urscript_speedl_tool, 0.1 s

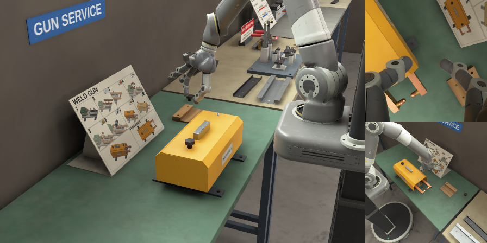R 38 644 1621, -32 94 -9, -53 -9 85, 46, tips 0 -36 176, 30 125 157, 0 34 178, -30 125 157. Base. Camera 851, 0 42 91, 100 0 0

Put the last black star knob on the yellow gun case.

speedl(in_tool([-0.155, 0.237, 0.014, -0.22, 0.19, 0.70]), a=5)
rq_move(176)
set_thumb([0.000, 0.000, 0.000])
set_index([0.000, 0.000, 0.000])
set_middle([0.000, 0.000, 0.000])
set_ring([0.000, 0.000, 0.000])
set_base([0.000, 0.000, 0.00])
